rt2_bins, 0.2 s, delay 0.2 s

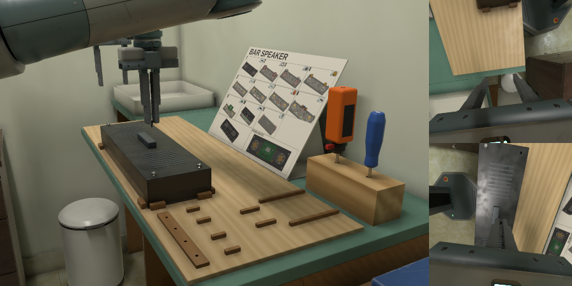R 501 -23 928, -1 -1 -100, 99 -15 0, 8. L 574 412 952, 0 0 -100, -99 14 0, 70. Base. Camera 97 -878 1167, 54 78 -31, 82 -57 -1

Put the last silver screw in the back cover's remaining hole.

0 139 164 128 128 128 128 255 128 128 128 128 128 128 115 128 128 128
